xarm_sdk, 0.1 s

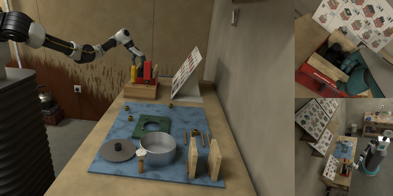R 554 -584 143, 0 4 -100, 5 -100 -4, 26, tips 15 26 124, 21 67 125, 4 68 125, -13 68 121, -27 69 110. Base. Camera -778 -841 505, 91 13 -40, 15 -99 3
arm.set_servo_cartesian([553.6, -583.6, 143.4, -177.8, 0.0, 2.6])
arm.set_gripper_position(235)
arm.move_thumb(15.0, 26.0, 124.5)
arm.move_index(21.2, 67.4, 125.3)
arm.move_middle(4.5, 67.5, 125.2)
arm.move_ring(-12.9, 68.1, 121.3)
arm.move_little(-27.2, 68.8, 109.6)
base.move(0.0, 0.0, 0.0)

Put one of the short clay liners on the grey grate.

arm.set_servo_cartesian([551.7, -587.1, 172.0, -177.7, 0.1, 3.4])
arm.set_gripper_position(228)
arm.move_thumb(15.0, 25.9, 124.4)
arm.move_index(21.0, 66.7, 125.2)
arm.move_middle(4.5, 67.4, 125.2)
arm.move_ring(-12.9, 68.5, 121.3)
arm.move_little(-27.2, 69.3, 109.7)
base.move(-0.1, -0.1, 0.0)
